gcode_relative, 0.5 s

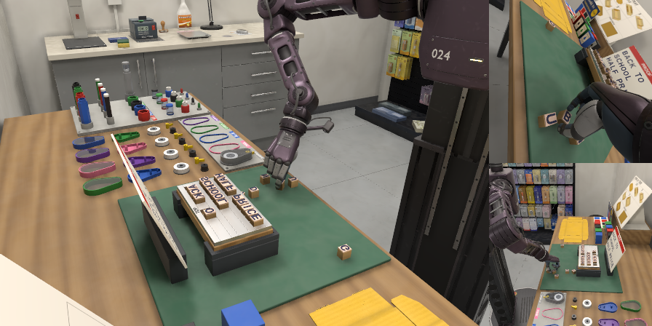R 291 -264 30, 8 -15 -99, 88 48 0, 15, tips 13 20 104, 13 59 105, 6 36 62, -8 34 56, -18 33 50. Base. Camera 861 300 491, -56 -69 -46, -78 63 0

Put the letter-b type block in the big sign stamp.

G91 G1 X0.0 Y0.0 Z0.0 A0.0 B0.0 C0.0 S4.6
M100 (thumb) 0.2 6.9 0.0
M100 (index) 0.1 -7.1 0.1
